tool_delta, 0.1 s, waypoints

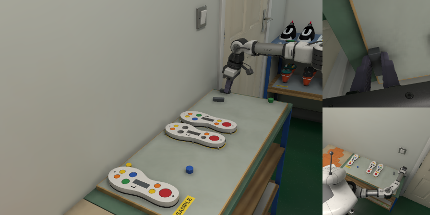R 294 584 1360, -18 98 11, -54 0 -84, 17. Base. Camera 623, -2 44 90, 100 5 0

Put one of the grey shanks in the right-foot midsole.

R499500494501500499493 B500500500
